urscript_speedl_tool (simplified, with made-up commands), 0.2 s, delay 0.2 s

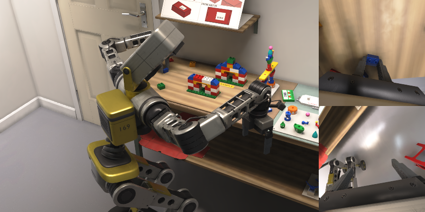R 274 915 1119, 0 100 0, 45 0 -89, 110. L -52 1050 1954, 0 100 0, -78 0 -62, 31. Base. Camera 1074, -4 55 83, 100 8 0

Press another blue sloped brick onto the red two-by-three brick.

right: speedl(in_tool([0.000, 0.000, 0.000, 0.00, 0.00, 0.00]), a=5)
right: rq_move(0)
left: speedl(in_tool([0.063, 0.023, -0.075, 0.00, 0.00, 0.00]), a=5)
left: rq_move(255)
set_base([0.000, 0.000, 0.00])
